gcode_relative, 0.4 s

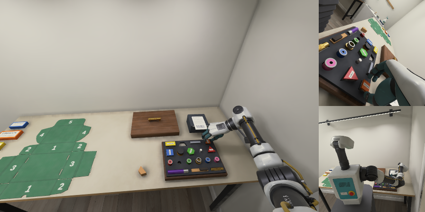R 457 -424 67, 19 13 -97, 18 97 16, 32, tips 15 23 124, 24 70 125, 6 70 126, -10 43 56, -22 42 51. Base. Camera 75 -27 706, 75 -19 -63, -25 -97 0

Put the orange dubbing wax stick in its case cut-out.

G91 G1 X12.0 Y-17.6 Z30.8 A1.1 B3.9 C-14.9 S29.8
M100 (thumb) -0.1 1.5 -0.1
M100 (index) 0.1 0.1 1.0
M100 (middle) 0.0 -0.5 -0.8
M100 (ring) 0.9 -2.3 9.4
M100 (little) 0.5 -1.9 8.5
